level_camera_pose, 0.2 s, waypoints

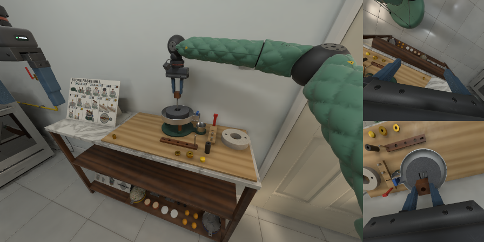R -21 198 650, -1 100 0, -95 0 32, 30. L -322 92 247, 0 100 0, -100 0 6, 110. Camera 445, 0 51 86, 100 0 0
R495550412499600500405500532030 L419523312500600500400500506110

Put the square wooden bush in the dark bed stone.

R495551413499600500405500532000
